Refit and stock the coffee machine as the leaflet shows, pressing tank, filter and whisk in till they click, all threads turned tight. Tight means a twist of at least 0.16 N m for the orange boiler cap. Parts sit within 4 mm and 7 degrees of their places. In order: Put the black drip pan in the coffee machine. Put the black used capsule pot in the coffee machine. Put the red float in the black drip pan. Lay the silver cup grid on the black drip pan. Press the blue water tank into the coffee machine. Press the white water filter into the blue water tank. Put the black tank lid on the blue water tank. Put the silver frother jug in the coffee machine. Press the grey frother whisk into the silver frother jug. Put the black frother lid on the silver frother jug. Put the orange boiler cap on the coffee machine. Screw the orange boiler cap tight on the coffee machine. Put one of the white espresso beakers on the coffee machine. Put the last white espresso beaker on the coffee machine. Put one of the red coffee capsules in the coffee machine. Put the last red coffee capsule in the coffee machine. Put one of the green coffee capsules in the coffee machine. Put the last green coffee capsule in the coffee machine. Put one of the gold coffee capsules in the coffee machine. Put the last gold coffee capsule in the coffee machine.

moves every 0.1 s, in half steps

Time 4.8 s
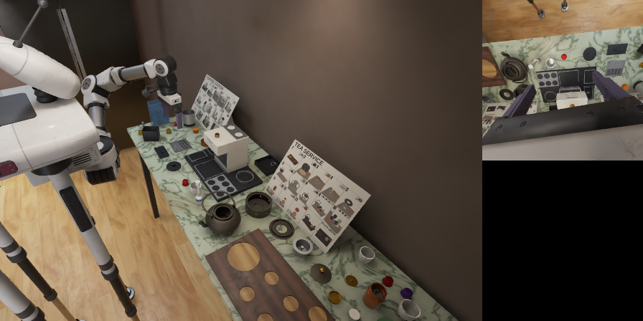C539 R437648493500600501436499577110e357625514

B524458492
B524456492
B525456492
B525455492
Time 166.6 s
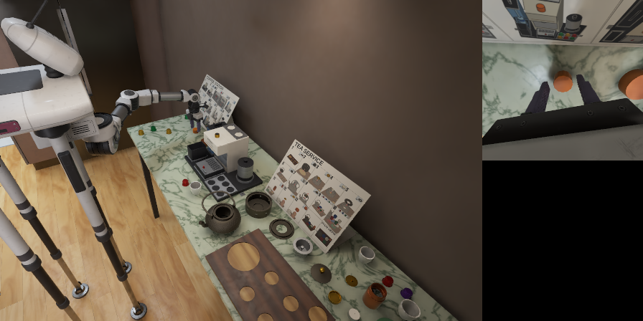C539 R436737622501600500574499432053e361666573

R500518498
R500508500502498500500
hold
hold
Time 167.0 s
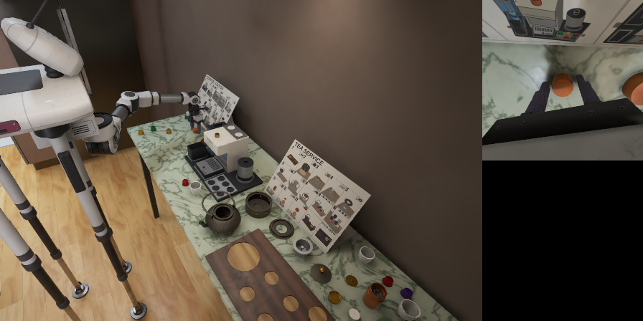C539 R436740622501600501574500433053e361668573

hold
R500498500500500500477
hold
R500500500
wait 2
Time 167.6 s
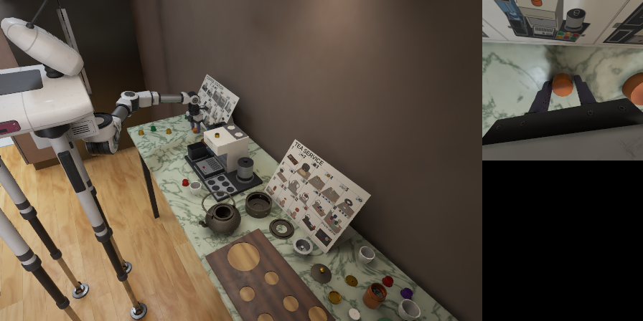C539 R436740622501600501574500433045e361668573

hold
hold
hold
R500500500500500500490
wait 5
R500482500
R502462498
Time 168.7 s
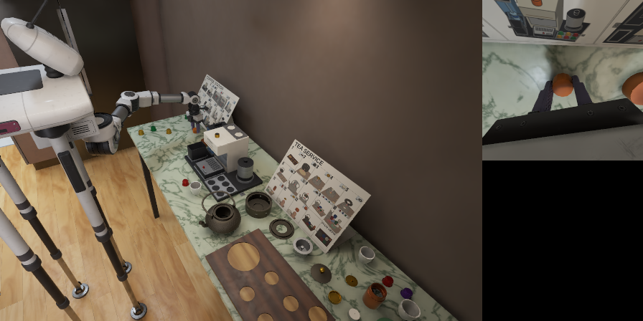C539 R436739622501600501574500433037e361667573

R505434493500498500500
R507414484500494500500
R514400468500488500500
R520398453498482500500
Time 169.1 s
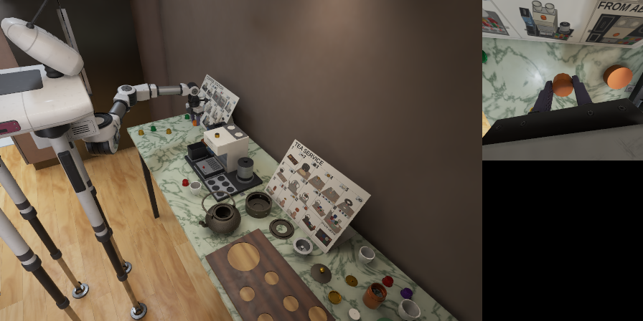C539 R438722618501600501577500437037e360658572

R529402436498474500500
R535412425498468500500
R539422414500464500500
R542430409500462500500
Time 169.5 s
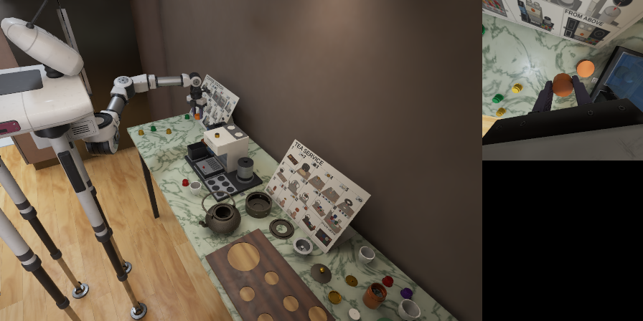C539 R445702603501600502589500455037e360645570

R543440405498458500500
R546446400498456500500e524468489
R548452398498456500500e529486494
R548456398498456500500e535486492
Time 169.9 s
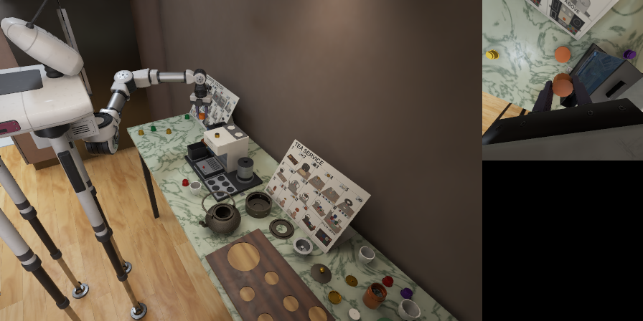C539 R454691582501600501599499485037e365638567

R547458396498458500500e543484491
R547458394498460500500e549492491
R547460396500464500500e552486487
R549462395500468500500e557478480
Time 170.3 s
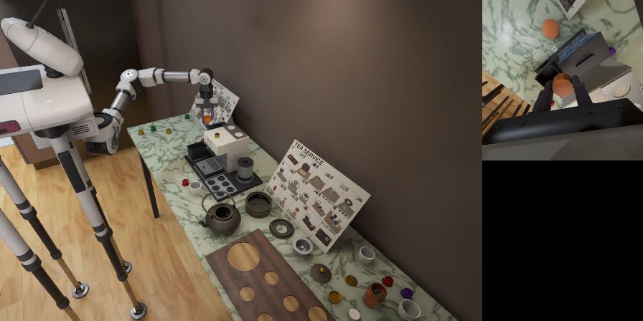C539 R464682559501600501599499514037e375635565

R549462393500474500500e564492482
R547468396498480500500e566498482
R543482407498486500500e559492477
R537496423500492500500e550488477
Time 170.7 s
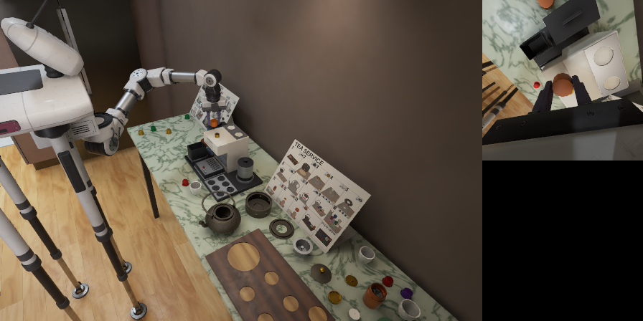C539 R474675538500600501596499530037e388633560

R525510445
R514520468
R505520487
R503514495
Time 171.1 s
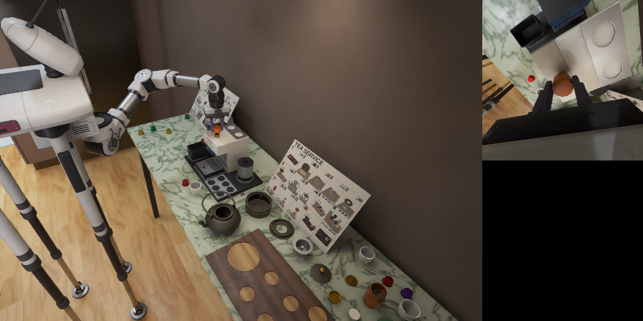C539 R478678530500600501595499531037e393633558

R500508498
hold
hold
R500500502
hold
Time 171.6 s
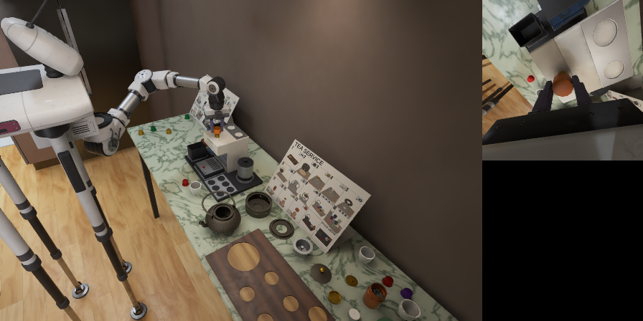C539 R478680529501600501595499531037e393633558

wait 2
R500502500
R500506500
R500510500
R500512500
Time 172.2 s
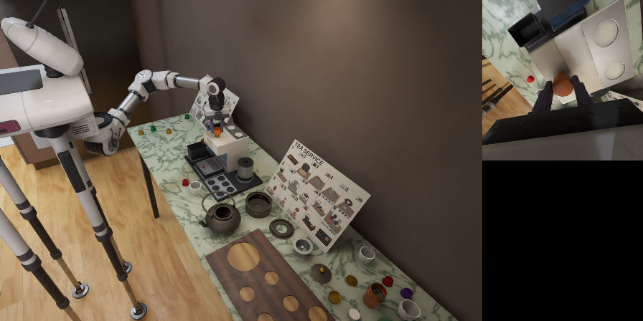C539 R478681529501600501595499531037e393634559

R500510500
R500508500
R500508500
R500510500
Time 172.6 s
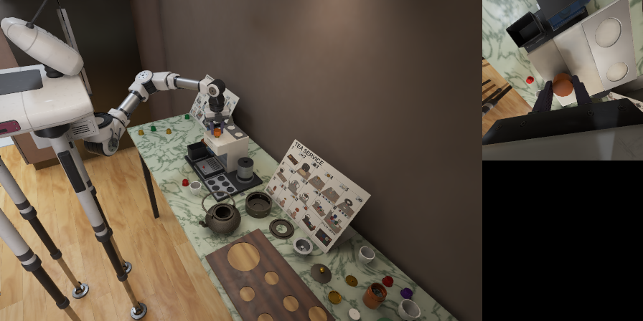C539 R478683530501600501595499531037e393635559

R500510500
R500508500
R500508500
hold
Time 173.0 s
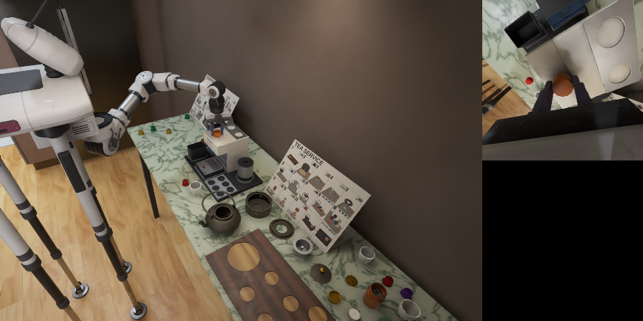C539 R478685530501600501595499531037e393635559

hold
R500504500498520500500
R500504500498542500500
R500504500500566500500
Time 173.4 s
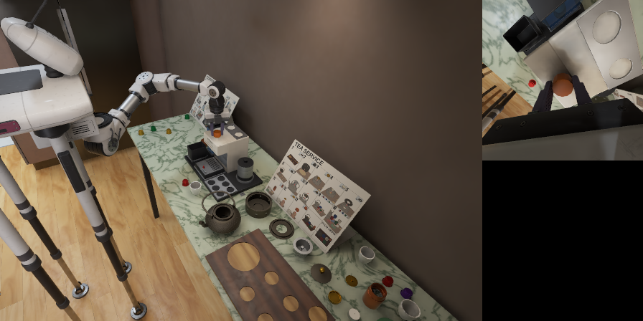C539 R478685530501600501599499517037e394636560

R502504500500586500500
R500504498500602500500
R500504498500610498500
R500504498500612500500e508536509
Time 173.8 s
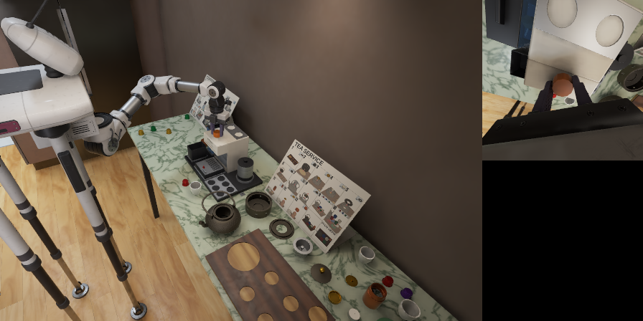C539 R478685530501600501586500450037e395641561

R500504498500612500500
R500504498500612498500
R500504498500614498500e501512504
R500504498500614500500e498498500
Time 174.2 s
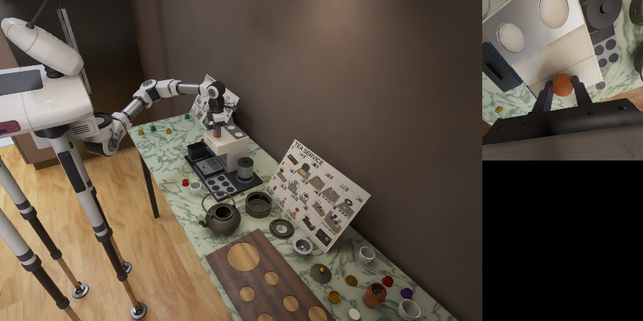C539 R478685530502600501522500403037e396646562

R500504498500614500500
R498504498500612500500e500508502
R498504500500612500500e496496501
R498504500500614500500
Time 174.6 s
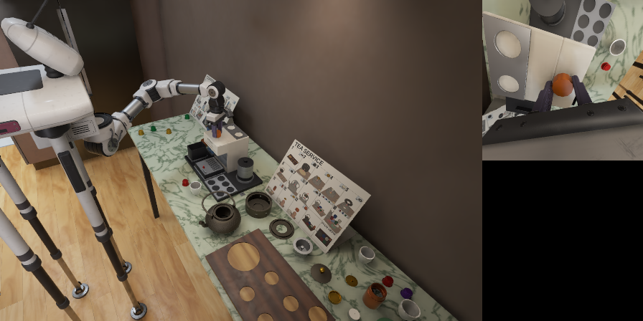C539 R478685529501600500444501417037e396646562

R498504500500614500500
R498504500500612500500e496498501
R498504500500612498500
R500504500500614498500e500508502
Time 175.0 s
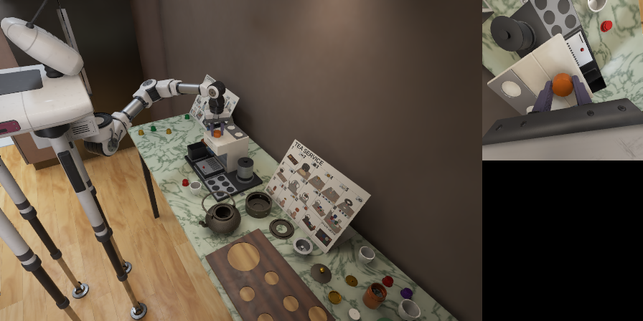C539 R478685529501600499401501484037e396647562

R500504500500614500500e498492498
R500504502500612500500
R500504502500612498500
R500504502500612498500e498500500
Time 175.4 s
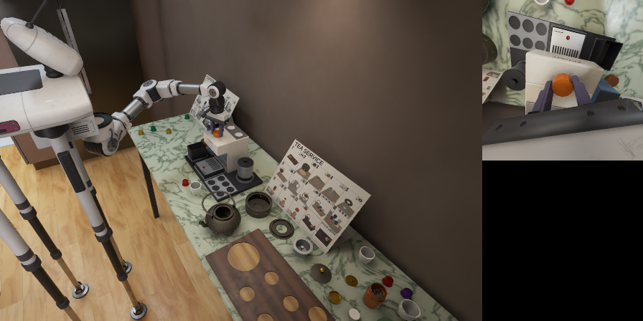C539 R478685529500600499421500561037e397648562

R500504502500612498500e494488499
R500504502500604498500
R500504502500592498500
R502504500500572498500
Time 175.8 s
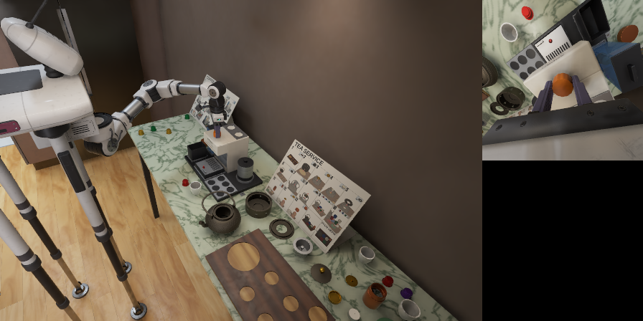C539 R478685529500600500484500599037e397647562

R502504500500552498500
R502502500500528498500
hold
hold
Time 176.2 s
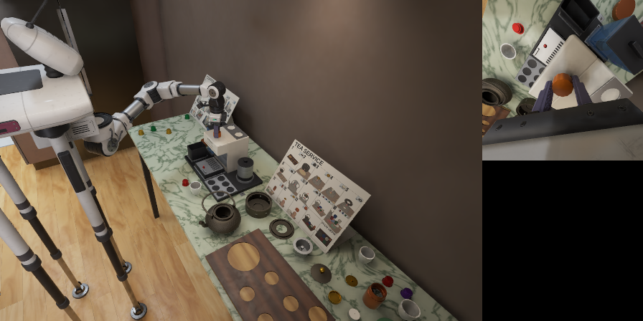C539 R478685530500600500508500600037e397649563

R502502500500500500510
R502502500500500500509
hold
hold
R500500500500496500500
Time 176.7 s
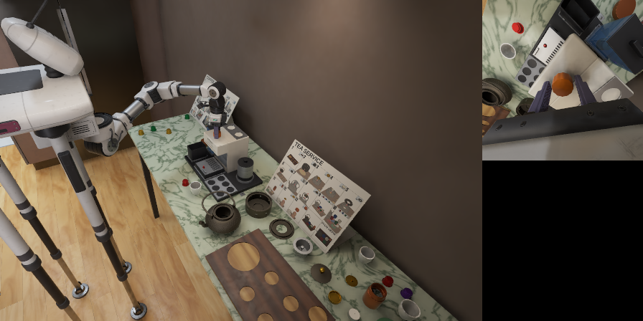C539 R478685529500600500508500600046e397649562

R498500500500480500500
R500500500500460500500
R500500500500436500500
R500500500498414500500
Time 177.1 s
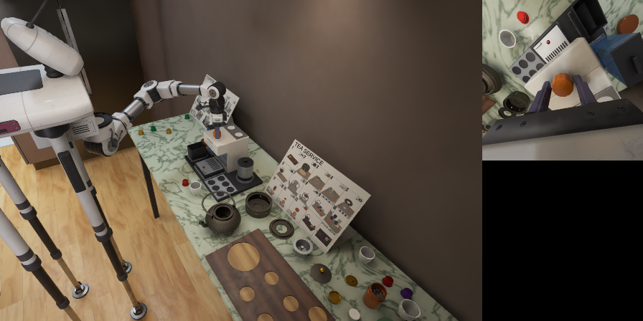C539 R478685529500600500480500598046e397647562

R500500500498396500500
R500500500500386500500
R502500500500382500500
R500498500500380500500
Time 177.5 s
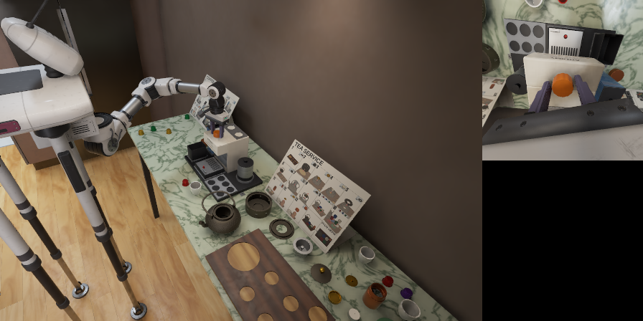C539 R478685529501600500416501554046e395642562

R500500502500378500500e488462490
R500500500500378500500
R500500500498380500500e496492499
R500500500498380500500
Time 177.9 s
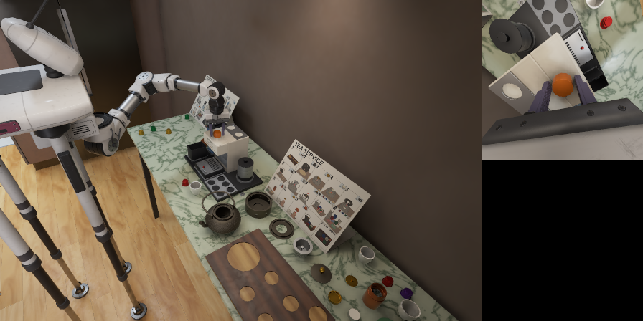C539 R478685529501600500405501468046e393637560

R500502502500380500500e500506502
R500498502500380500500e500502500
R502500500500380500500e500506502
R500500500500378500500e500500500
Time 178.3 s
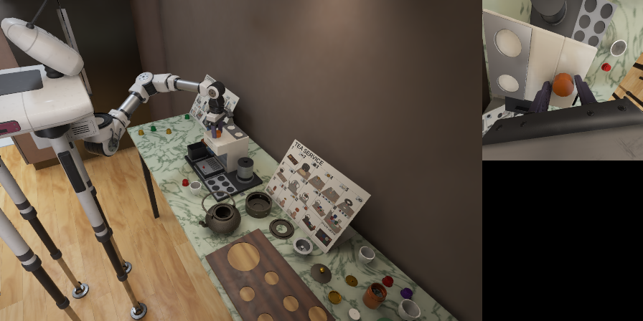C539 R478685530502600500464501407046e393637560

R500500500500378500500e500494498
R498500500500380500500e500500500
R500500500500380500500
R500502500498382500500e502508502
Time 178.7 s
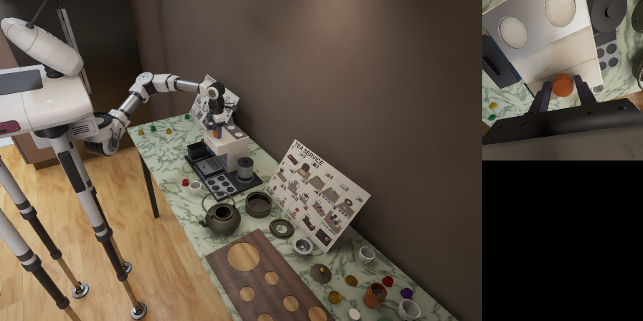C539 R478685530501600501550500413046e393636560

R500498500500394500500e503510503
R500500500500410500500
R500500500500432500500
R500500500500454500500
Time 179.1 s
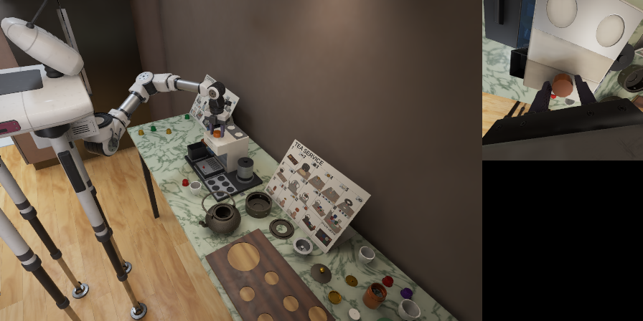C539 R478685530501600501593500463046e394636560

R500500500500476500500
R500500500
hold
hold
R500500500500500500484
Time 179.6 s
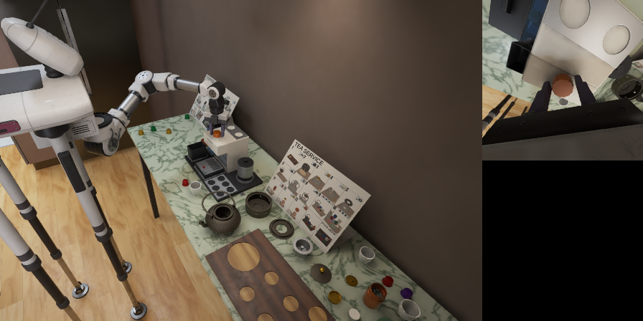C539 R478685530501600501596500473046e393635559

hold
hold
hold
hold
R500500500500500500491
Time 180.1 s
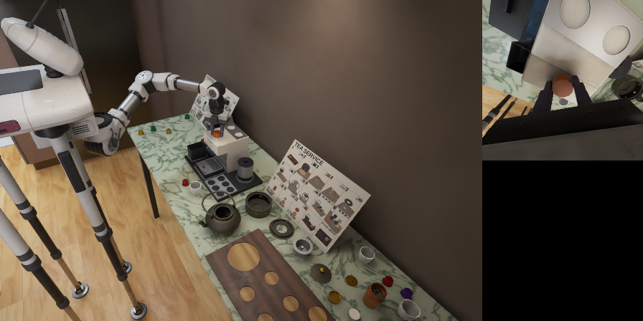C539 R478685530501600501596500473037e393635559

R500500500500512500500
R500500500500530500500
R500500500500552500500
R500500500500576500500
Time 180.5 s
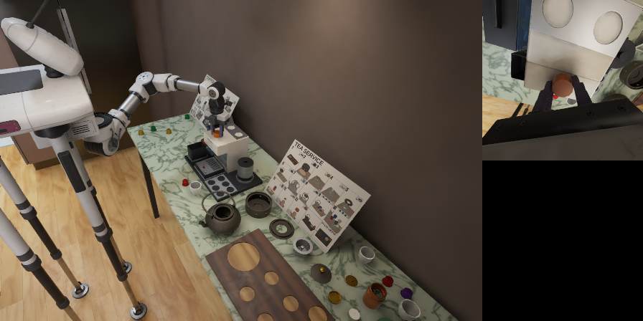C539 R478685530501600501589500454037e394636560

R500500498500596500500
R500500498500610500500
R500500498500616500500
R500500498500618500500
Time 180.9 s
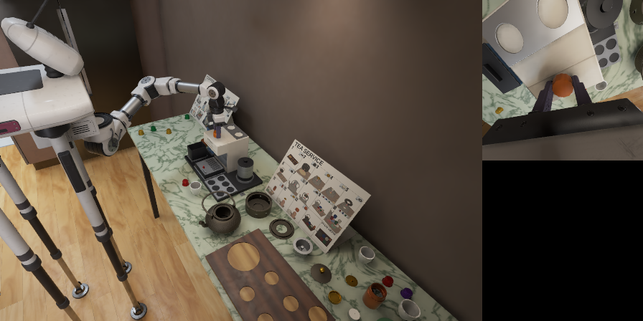C539 R478685530502600501521500402037e395642562

R498500498500620500500
R498500498500620500500
R498500498500620500500e500508502
R498500498500620500500
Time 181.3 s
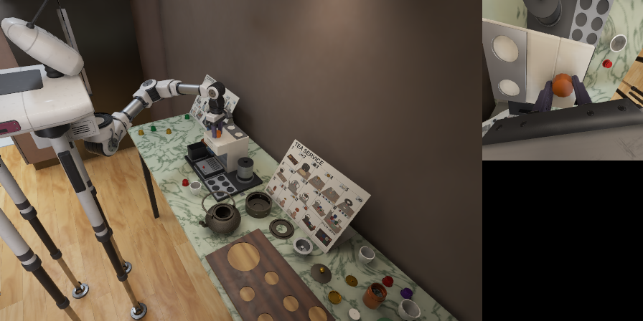C539 R478685529501600500438501421037e396646562

R498500500500620500500e502510502
R498500500500620500500e496498501
R498500500500620500500e496490499
R498500500500620498500
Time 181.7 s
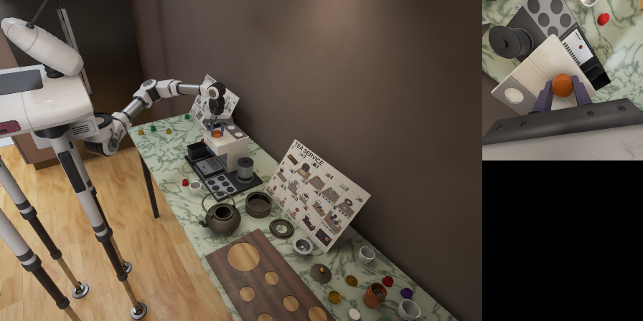C539 R478686529500600499400500498037e396646562

R498500502500620498500e498496500
R498500502500620500500e498492498
R498500502502618498500
R498500502500618498500e496498501
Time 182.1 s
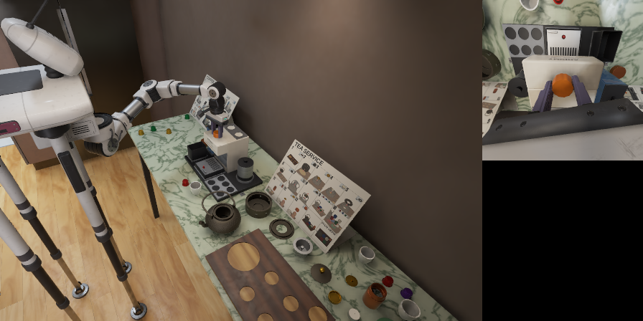C539 R478686529500600500434500575037e396647562

R500500502500614500500e498492498
R500500502500602498500
R500500502500582498500
R500500502500562500500
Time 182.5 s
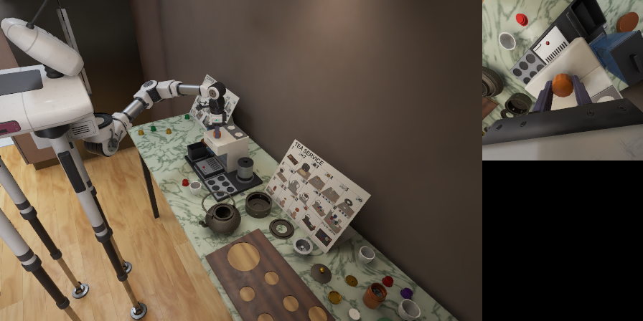C539 R478686530500600500497500600037e397647562

R500500502500540500500
hold
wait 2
R500500502500500500510
hold
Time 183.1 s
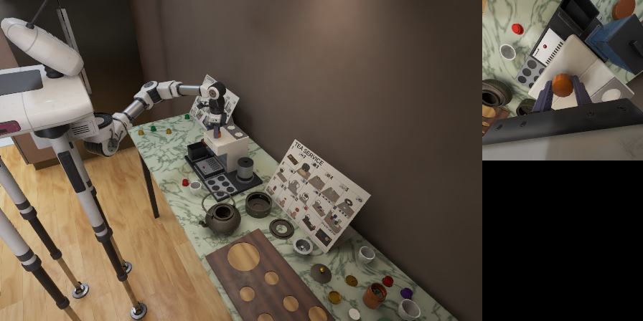C539 R478686530500600500509500600037e397648562

hold
hold
hold
hold
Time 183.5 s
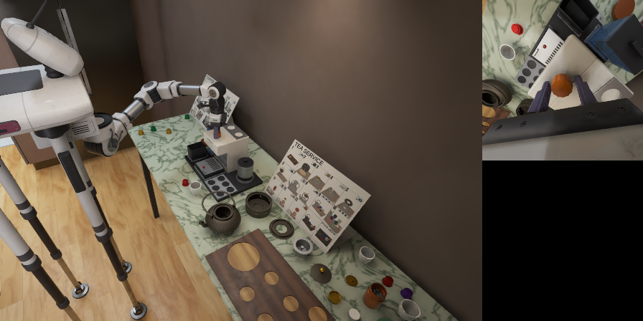C539 R478686530500600500509500600047e397649562

R500500500500488500500
R500500500500470500500
R500500500500448500500
R500500498500424500500
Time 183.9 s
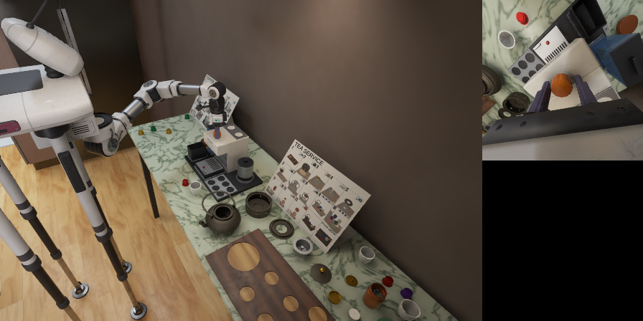C539 R478686530500600500481500598047e397647562

R500500498500406498500
R500500500500398498500
R502500500498394500500
R502498500498392500500
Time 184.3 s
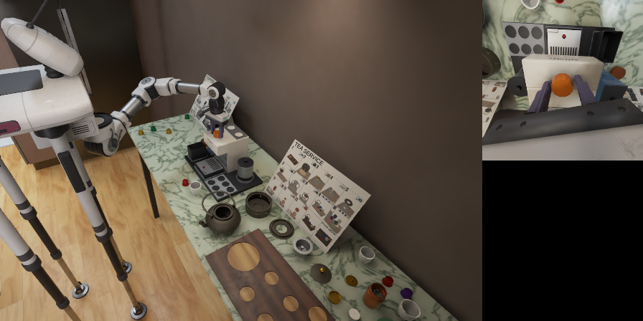C539 R478686529501600499419501559047e395643562

R500500500500392500500
R498500500500392500500
R500500502498392500500
R502498502498392500500e496492499
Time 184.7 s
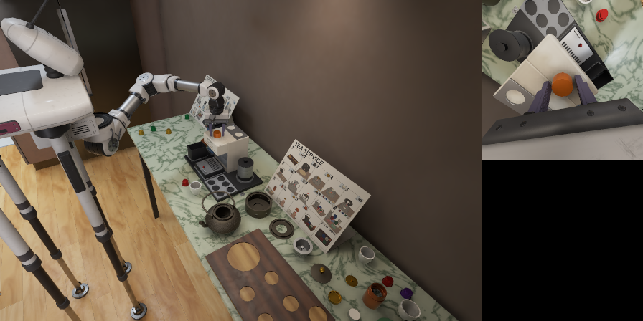C539 R478686530501600499401501483047e393638560

R502500500500392500500
R500500500500392500500e498494498
R500500500500392500500e498504502
R500500500500392500500
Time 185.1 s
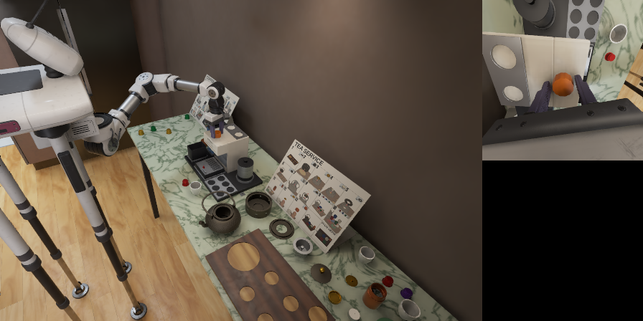C539 R478686530502600500443501418047e393637560

R500500500500392500500e502506502
R500500500500392500500
R500502500500392500500e500502500
R500500502500392500500e500504502
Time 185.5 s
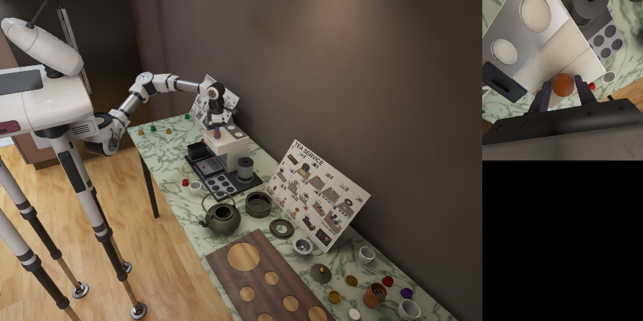C539 R478686530502600501519501402047e393637560

R500500500500392498500
R500500500500392500500e502502500
R498498500500398500500e504508501
R500500500498406500500
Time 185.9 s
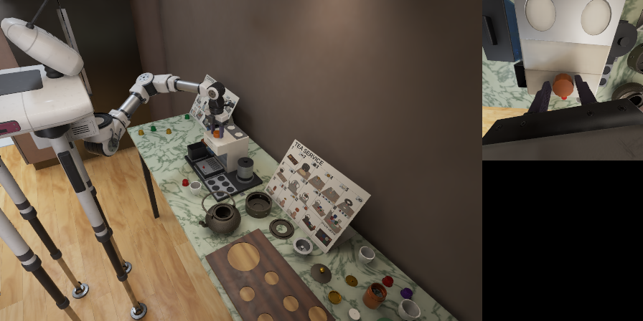C539 R478686530501600502582500442047e394638560

R500500500500422500500
R500500500500444500500e499492496
R500500500500466500500e502506502
hold
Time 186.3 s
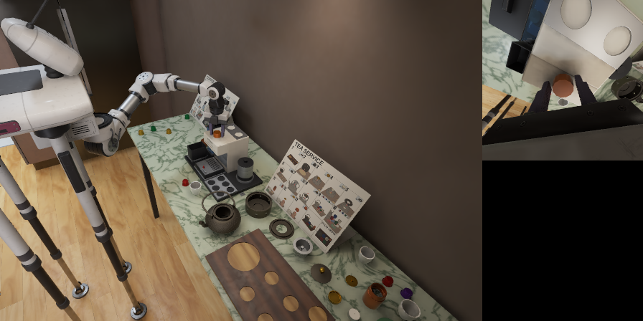C539 R478686530501600502597500475047e393636560

R500500500500496500500
hold
hold
R500500500500502500483
hold
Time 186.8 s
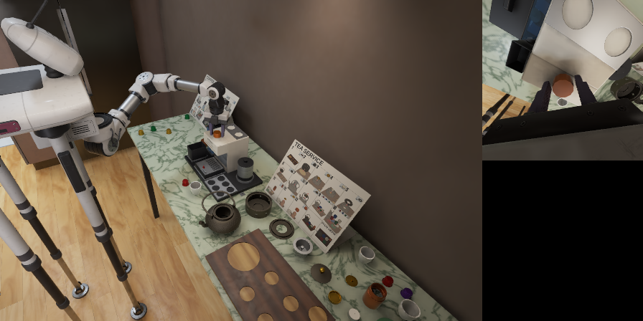C539 R478686530501600502597499476047e394636560

hold
hold
hold
hold
R500500500500510500492
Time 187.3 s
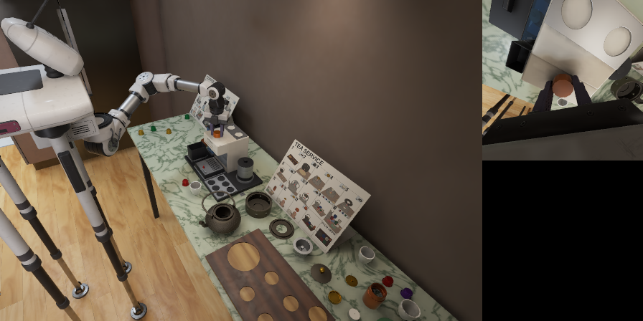C539 R478686530501600502597499475037e394636560

R500500500500528500500
R500500500500552500500
R500500500500576500500
R500500498500596500500
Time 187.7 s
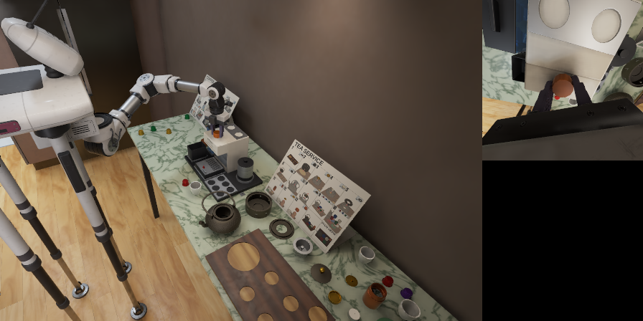C539 R478686530501600501582500443037e394639561

R500500498500610500500
R500500498500618500500
R500500498500620500500
R500500498500620500500
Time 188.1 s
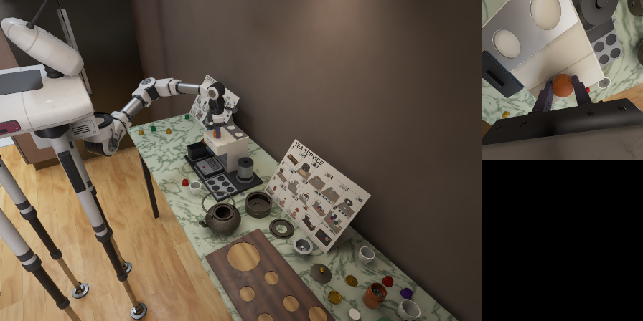C539 R479686530502600501523500403037e395645562

R498500498500622500500
R498500498500622500500e500500500
R498500498500620500500
R498500498500620500500e500498500
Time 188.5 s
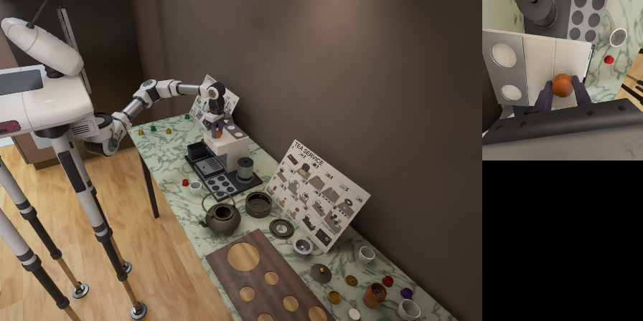C539 R478686529501600500431501428037e396647563

R498500498500622500500e500492498
R498500498500622500500
R498500500500620500500e498500500
R498500500500620500500e498492498
